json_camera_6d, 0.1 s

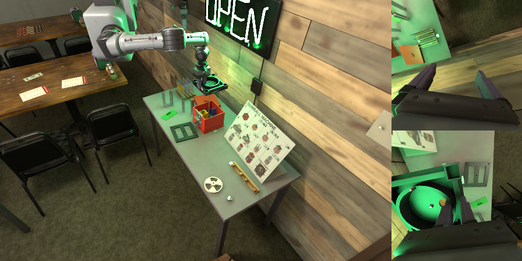R 36 -277 1406, 0 72 70, -87 34 -35, 22. L -89 -822 1767, 0 72 70, -5 -70 72, 94. Base. Camera 1854, 0 -72 -70
{"right": {"position": [0.036, -0.277, 1.406], "rotation": [0.494, 0.605, -0.625, -0.870, 0.344, -0.354], "gripper": 0.022}, "left": {"position": [-0.089, -0.822, 1.767], "rotation": [-0.999, 0.033, -0.033, -0.047, -0.696, 0.716], "gripper": 0.094}, "base": [0.000, 0.000, 0.000]}

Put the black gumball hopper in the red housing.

{"right": {"position": [0.037, -0.274, 1.409], "rotation": [0.494, 0.605, -0.625, -0.870, 0.346, -0.352], "gripper": 0.000}, "left": {"position": [-0.088, -0.822, 1.767], "rotation": [-0.999, 0.033, -0.032, -0.046, -0.697, 0.716], "gripper": 0.094}, "base": [0.000, 0.000, 0.000]}
